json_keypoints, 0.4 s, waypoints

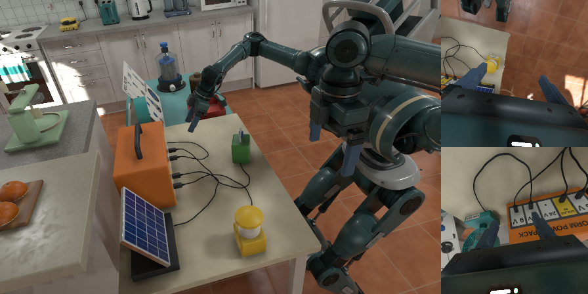R 554 -287 164, 51 0 -86, 2 100 1, 70. L 334 304 386, 0 0 -100, 0 100 0, 110. Base. Camera 630 717 748, -15 -80 -58, -97 24 -8
{"right": {"points": [492.1, -286.9, 267.5, 552.8, -332.1, 164.0, 554.3, -241.8, 164.8]}, "left": {"points": [333.7, 304.3, 506.2, 333.7, 369.2, 386.2, 333.8, 239.2, 386.3]}, "base": [0.0, 0.0, 0.000]}

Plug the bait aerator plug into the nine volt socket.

{"right": {"points": [483.9, -286.4, 275.2, 544.0, -331.6, 171.4, 545.4, -241.4, 172.1]}, "left": {"points": [333.9, 304.2, 506.2, 333.9, 369.2, 386.2, 333.9, 239.2, 386.2]}}
